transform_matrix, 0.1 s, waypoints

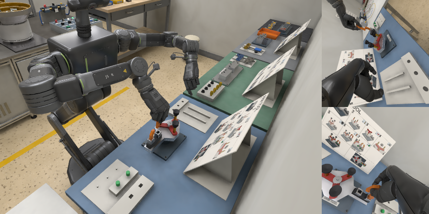R 516 -80 1053, 0 -1 -100, 100 0 0, 0, tips 15 37 124, 16 57 125, 7 45 62, -10 43 56, -22 41 51. L 489 264 1004, 41 11 -91, -26 97 0, 29, tips 15 -16 125, 15 -77 125, 7 -43 74, -10 -40 66, -22 -39 59. Base. Camera 847 -593 1613, -42 66 -63, 81 58 7
right matrix: 0.000 1.000 0.004 0.516 1.000 0.000 -0.005 -0.080 -0.005 0.004 -1.000 1.053; gripper: 0.000; thumb: 0.015 0.037 0.124; index: 0.016 0.057 0.125; middle: 0.007 0.045 0.062; ring: -0.010 0.043 0.056; little: -0.022 0.041 0.051
left matrix: -0.877 -0.256 0.408 0.489 -0.233 0.967 0.107 0.264 -0.421 -0.001 -0.907 1.004; gripper: 0.029; thumb: 0.015 -0.016 0.125; index: 0.015 -0.077 0.125; middle: 0.007 -0.043 0.074; ring: -0.010 -0.040 0.066; little: -0.022 -0.039 0.059
base: 0.000 0.000 0.000

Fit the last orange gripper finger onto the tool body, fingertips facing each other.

right matrix: -0.003 1.000 0.001 0.512 1.000 0.003 0.005 -0.067 0.005 0.001 -1.000 1.021; gripper: 0.001; thumb: 0.016 0.048 0.121; index: 0.018 0.046 0.122; ring: -0.011 0.043 0.056; little: -0.021 0.041 0.051
left matrix: -0.882 -0.244 0.404 0.490 -0.220 0.970 0.104 0.262 -0.417 0.003 -0.909 1.004; gripper: 0.030; index: 0.015 -0.078 0.125; middle: 0.006 -0.044 0.075; little: -0.021 -0.039 0.059
base: 0.000 0.000 0.001
